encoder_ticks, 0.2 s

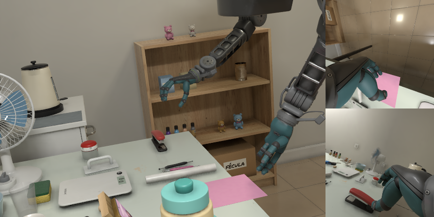R joints -56 27 -12 124 65 10 -40, 266 -171 173, 48 33 -81, 86 2 51, 55, tips 15 12 124, 21 82 125, 4 82 125, -13 82 122. L joints -28 77 -67 120 -55 -49 -8, 130 365 89, 79 40 -47, 13 63 76, 46, tips 15 -18 124, 24 -79 125, 7 -79 125, -10 -40 65. Torso joints 498. Base. Camera 567 1356 583, -16 -95 -27, -97 20 -11
1412,2350,1909,3463,2782,2166,1598,55,15,12,124,21,82,125,4,82,125,-13,82,122,1733,2924,1288,3418,1426,1491,1953,46,15,-18,124,24,-79,125,7,-79,125,-10,-40,65,498,0,0,2048

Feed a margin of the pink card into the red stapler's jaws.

1413,2352,1908,3461,2782,2169,1599,55,15,12,124,21,82,125,4,82,125,-13,83,122,1764,2864,1215,3335,1338,1441,1795,46,15,-17,124,23,-79,125,7,-77,125,-10,-40,65,498,0,0,2048
